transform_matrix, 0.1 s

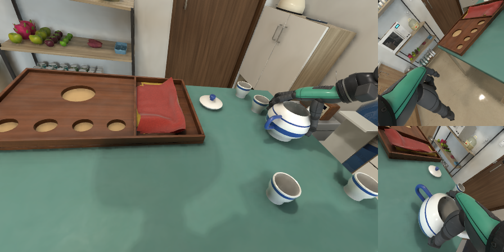R 458 -546 55, 0 0 -100, 97 26 0, 96, tips 15 -9 122, 21 117 116, 4 118 118, -13 112 118, -28 109 99. L 510 391 152, 1 0 -100, -86 50 -1, 69, tips 15 11 123, 15 -103 124, 6 -44 75, -10 -40 66, -21 -39 59. Base. Head -29 20. Camera 257 -45 323, 62 -45 -64, -44 -88 19
right matrix: -0.259 0.966 0.003 0.458 0.966 0.259 -0.001 -0.546 -0.002 0.002 -1.000 0.055; gripper: 0.096; thumb: 0.015 -0.009 0.122; index: 0.021 0.117 0.116; middle: 0.004 0.118 0.118; ring: -0.013 0.112 0.118; little: -0.028 0.109 0.099
left matrix: -0.504 -0.864 0.008 0.510 -0.864 0.504 -0.005 0.391 0.000 -0.009 -1.000 0.152; gripper: 0.069; thumb: 0.015 0.011 0.123; index: 0.015 -0.103 0.124; middle: 0.006 -0.044 0.075; ring: -0.010 -0.040 0.066; little: -0.021 -0.039 0.059
base: 0.000 0.000 0.000
head: -0.499 0.352

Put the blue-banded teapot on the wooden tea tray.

right matrix: -0.259 0.966 0.005 0.461 0.966 0.259 -0.003 -0.542 -0.004 0.004 -1.000 0.092; thumb: 0.015 0.022 0.124; index: 0.020 0.100 0.121; middle: 0.004 0.105 0.121; ring: -0.013 0.110 0.118; little: -0.029 0.111 0.097
left matrix: -0.504 -0.864 0.008 0.510 -0.864 0.504 -0.005 0.391 0.000 -0.010 -1.000 0.153; thumb: 0.015 0.011 0.124; index: 0.015 -0.104 0.124
head: -0.497 0.352
